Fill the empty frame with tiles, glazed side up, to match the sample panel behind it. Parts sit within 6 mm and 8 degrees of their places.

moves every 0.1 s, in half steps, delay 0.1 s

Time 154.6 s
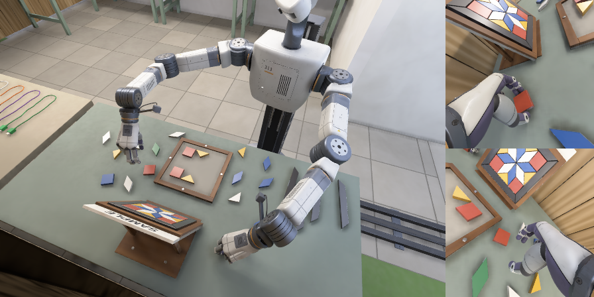C551 R421678388500600500494500400053t515513624i524581625m506581625r490540566l479539560e438644490 L513691304500600500599500514046t515484624i524423625m507423625r490460566l478461560e591642365

R528508471500488500500 Lt500497500i500505500m500505500
R531514469500488500500e507502475 Lt500502500i500499500m500502500
R529520473500488500500e506504478 Lt500496500i500501500r500500499l501500499
R523522475500490500500e508510482 Lt501491499i499503500m500503499r500500497l501500498
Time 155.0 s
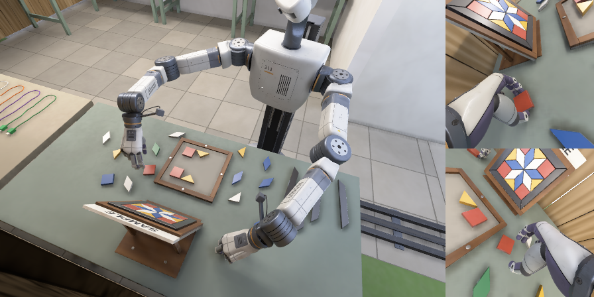C551 R426680382500600500501500400053t515513624i524581625m506581625r490540566l479539560e439644485 L513691303500600500599500513042t515483624i524426626m507426626r490460566l478461560e591642365

R518522484499494499500e505510487 Lt501487498i499506499m500505498l501500497
R512518489499496499500 L499498499t501489498r500500497
R504510496500498500500 L499482499t501488498i500507498m499507498r500500497l501500497
L499462501i500507499r500500497
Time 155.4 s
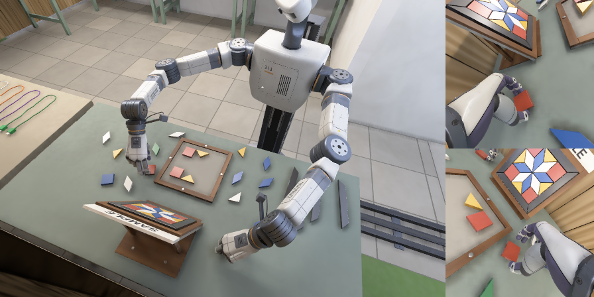C551 R430684379500600500507500400053t515513624i524581625m506581625r490540566l479539560e440646482 L513691303500600500599500514040t515481624i523426625m507426625r490460563l479461557e590642365

R500500500 L501450513500492500500r500500497l500500498
L502454528500484500500t500488498m500506499r500500497l500500498e562480481
L498466548500472500500
L495478565501462499500i499506499r500499498l500499498
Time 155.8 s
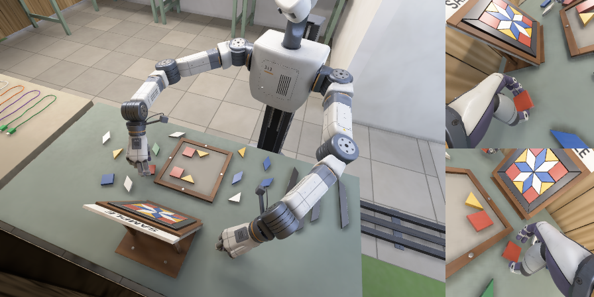C551 R430685378500600500507500400053t515513624i524581625m506581625r490540566l479539560e440646482 L513682306500600500598500519039t515481624i524427625m506426625r491460560l479461554e597638363

L486488582503454500500
L476494594501450501500e537488496
L465500604501446501500t501488498r499499498l500499499e506510500
L454500612500442500500e469522505
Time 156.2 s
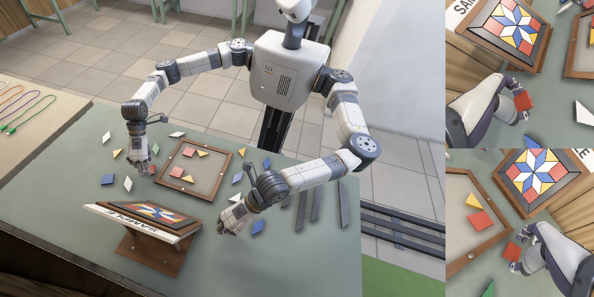C551 R430685378500600500507500400053t515513624i524581625m506581625r490540566l479539560e440646482 L510679321501600500588500547039t515481624i524427625m506426625r491459558l479460553e609635361

L439500620500440500500e435508509
L428502622503440500500r500498499l500499499
L421506618503444500500
L424512604501452499500
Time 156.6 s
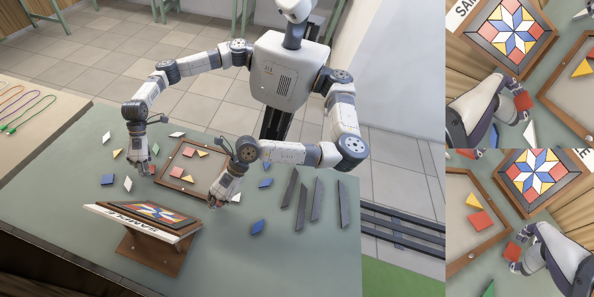C551 R430685378500600500507500400053t515513624i524581625m506581625r490540566l479539560e440647482 L499680345500600500562500579039t515481624i524426625m506426625r490458556l478459552e598637362

L436518587499460499500
L454518559500472500500
L472514537500484500500
L487508518
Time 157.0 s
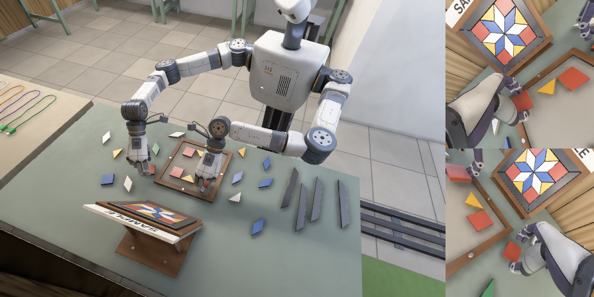C551 R430685378500600500507500400053t515513624i524581625m506581625r490540566l479539560e440647482 L486683363500600500537500593039t515481624i524426625m506426625r490457556l478458551e578638370

L496504507500498500500
hold
hold
hold
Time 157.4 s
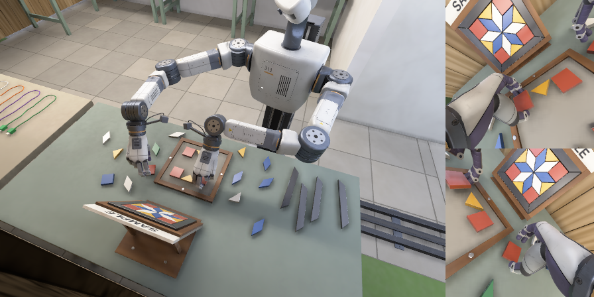C551 R430685378500600500507500400053t515513624i524581625m506581625r490540566l479539560e440647482 L485684365500600500534500594039t515481624i524426625m506426625r490457556l478458551e575639371

R497504500 L500504500500498500500
R494508497 L499510501
R494510497 L499518501501498499500
R499512499 L500524500e499502501
R500518500 L500520500e499502501
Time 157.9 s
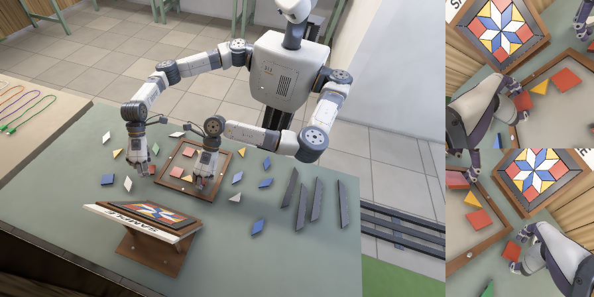C551 R429686378500600500507500400053t515513624i524581625m506581625r490540566l479539560e440647482 L484686365500600500533500595039t515481624i524426625m506426625r490457556l478458551e575640372

R500524500 L500512500
R500522500
R500514500
hold
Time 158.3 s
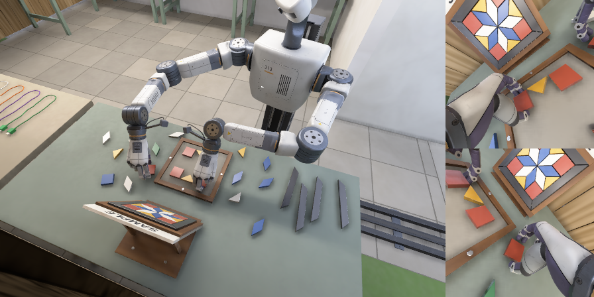C551 R429690378500600500507500400053t515513624i524581625m506581625r490540566l479539560e441648482 L484689365500600501532499595039t515481624i524427625m506426625r490457556l478458551e575641372

hold
Rt500505500i500495500m500495500 Lt501491499i500504499m500504499
Lt500497500i500502500m500502500
Rt500505500i500495500m500495500 Lt500501500i500499500m500499500
Rt500504500i500495500m500495500 Lt500503500i500497500m500496500
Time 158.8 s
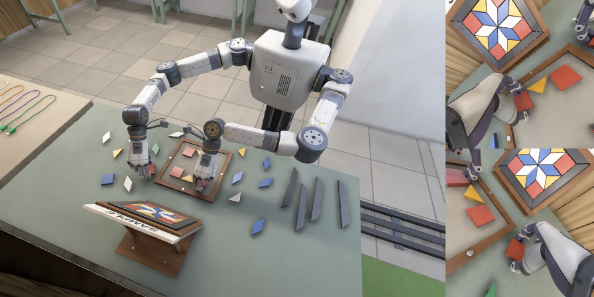C551 R429691378500600500507500400047t515516624i524578625m506577625r490540566l479539560e441649482 L484689365500600501533499595040t515482624i524426625m506426625r490457556l478458551e575641372

Ri500495500 Lt500504500i500495500m500494500
Rt500499500i500495500m500499500 Lt500506500i500494500m500493500r500502504l500501504
Rt500502500i500499500 Lt500503500m500493500r500501504l500501503
Rt500507499i499498499m500498499r500500499l500500499 Lr500502507l501502506
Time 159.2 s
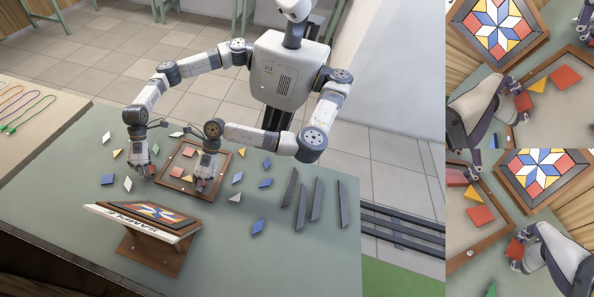C551 R429690378500600500507500400042t515517624i524574626m506574625r490540566l479539560e441649482 L484689365500600501533499595049t515486624i524422625m506421625r490458557l478459552e575641372

Rt500512498i499496499m500495499r500500497l501500497 Ll500501503
Rt501512498i499495499 Lr500500504l500500503
R500496500t501512498i499494499m500494499r500500497 L500498500r500500502l500500502
R500478500r500500497l501500497 L500484500r500500502
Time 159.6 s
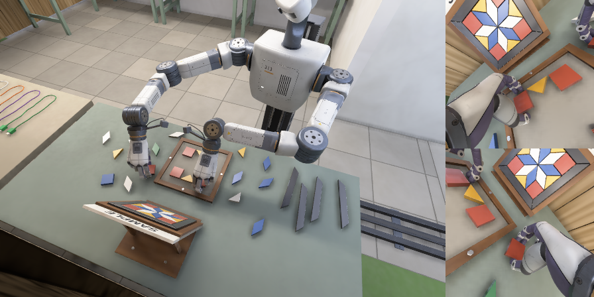C551 R429691378500600500507500400040t515519624i524574625m506574625r490540563l479539558e441649482 L484689365500600501533499595054t515487624i524419625m506417625r490459563l478460557e575641372

R500456500 L500466500m500501500
R500454500r500500497 L500464500499500501500m500502500r500500501l501500501
R500466500r500501497l500500498 L500474500
R501482499 L500488500m500502500
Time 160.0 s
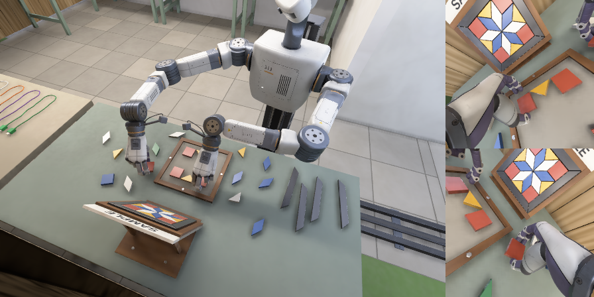C551 R429684378500600500507500400040t515519624i523573625m506573625r490540560l479539555e440646482 L484684365500600500532500595054t515487624i524419625m506417625r490459565l478461559e575638372

Ri500494499r500501498l500500498
L500500500
hold
Rr499501499l500501499
